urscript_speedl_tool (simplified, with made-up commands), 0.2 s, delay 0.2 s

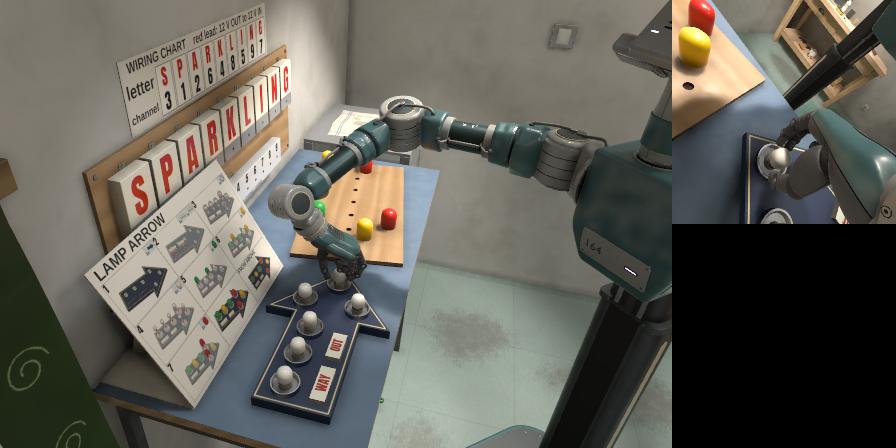R 27 697 856, -1 100 0, 99 1 11, 35, tips 14 22 124, 24 72 126, 6 72 125, -10 40 66, -22 39 60. Base. Camera 758, 2 55 83, 100 -3 0

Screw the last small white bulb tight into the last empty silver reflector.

speedl(in_tool([0.002, 0.004, 0.002, 0.02, 0.02, 1.38]), a=5)
rq_move(239)
set_thumb([0.000, 0.002, 0.001])
set_index([0.001, 0.009, -0.001])
set_middle([0.000, -0.004, -0.001])
set_ring([0.000, 0.000, 0.000])
set_little([0.000, 0.000, 0.000])
set_base([0.000, 0.000, 0.00])
